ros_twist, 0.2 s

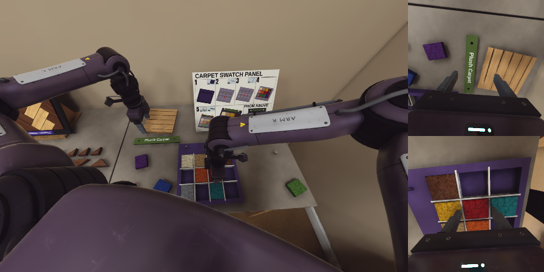R 333 64 873, 0 0 -100, -90 -43 0, 71. L 411 445 941, 0 0 -100, 90 44 0, 85. Base. Head 22 55. Camera 123 30 1435, 54 21 -82, 37 -93 0

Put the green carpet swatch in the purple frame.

right_twist: {linear: {x: 0.018, y: -0.091, z: 0.095}, angular: {x: -0.01, y: 0.01, z: 0.13}}
right_gripper: {position: 0.071}
left_twist: {linear: {x: 0.000, y: 0.000, z: 0.000}, angular: {x: 0.00, y: 0.00, z: 0.00}}
left_gripper: {position: 0.085}
cmd_vel: {linear: {x: 0.000, y: 0.000}, angular: {z: 0.00}}
head: {pan: 0.00, tilt: 0.00}
